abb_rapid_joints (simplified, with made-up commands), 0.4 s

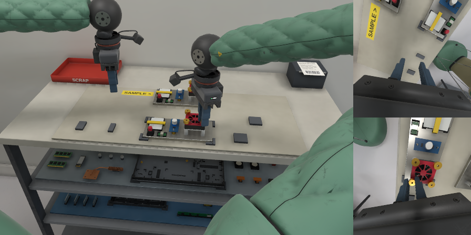R joints 128 42 -130 118 -71 67 122, 678 -194 76, 0 0 -100, 87 50 0, 16. L joints 106 39 -96 111 103 -89 3, 701 88 141, 0 0 -100, -93 -36 0, 38. Torso joints 483. Camera -11 -280 569, 79 19 -58, 24 -97 1
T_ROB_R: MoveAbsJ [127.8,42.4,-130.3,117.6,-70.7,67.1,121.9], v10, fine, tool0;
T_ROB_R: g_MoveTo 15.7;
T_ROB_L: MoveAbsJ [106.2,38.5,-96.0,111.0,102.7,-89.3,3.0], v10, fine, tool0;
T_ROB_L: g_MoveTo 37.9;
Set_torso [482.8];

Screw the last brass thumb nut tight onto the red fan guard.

T_ROB_R: MoveAbsJ [131.1,39.9,-135.1,117.5,-68.0,63.4,160.6], v50, fine, tool0;
T_ROB_R: g_MoveTo 7.7;
T_ROB_L: MoveAbsJ [106.1,38.5,-96.1,111.0,102.6,-89.3,3.0], v10, fine, tool0;
